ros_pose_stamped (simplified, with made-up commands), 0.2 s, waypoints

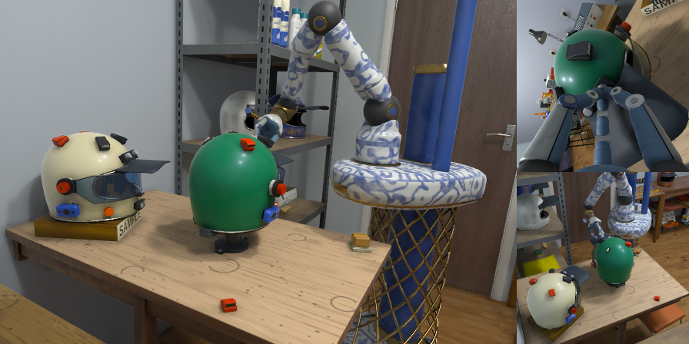R 445 -124 276, 73 48 -48, -40 -28 -88, 0, tips 0 -8 147, 7 3 147, -6 3 147. Base. Camera 928 875 429, -44 -87 -21, -90 44 5
pose: {position: {x: 0.4450, y: -0.1239, z: 0.2760}, orientation: {x: -0.761, y: 0.403, z: -0.244, w: 0.446}}
gripper: {position: 0.0000}
thumb: {thumb_x: 0.0000, thumb_y: -0.0077, thumb_z: 0.1471}
index: {index_x: 0.0066, index_y: 0.0034, index_z: 0.1474}
middle: {middle_x: -0.0061, middle_y: 0.0034, middle_z: 0.1473}
base: {forward: 0.0000, left: 0.0000, turn_left: 0.000}

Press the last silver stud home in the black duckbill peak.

pose: {position: {x: 0.4464, y: -0.1240, z: 0.2768}, orientation: {x: -0.761, y: 0.403, z: -0.244, w: 0.446}}
thumb: {thumb_x: 0.0000, thumb_y: -0.0032, thumb_z: 0.1451}
index: {index_x: 0.0010, index_y: 0.0000, index_z: 0.1438}
middle: {middle_x: 0.0004, middle_y: 0.0000, middle_z: 0.1436}
